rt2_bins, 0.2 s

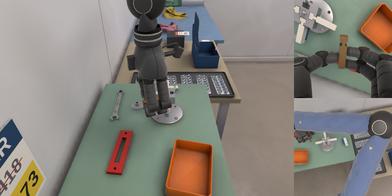R 647 -349 1008, 0 1 -100, -2 100 1, 8, tips 0 -17 157, 15 13 159, -15 13 159. Base. Camera 767 70 1360, -20 -78 -59, -96 29 -5

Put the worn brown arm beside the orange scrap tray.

0 138 133 115 127 129 81 255 128 128 128 128 128 128 128 128 128 128 128 128
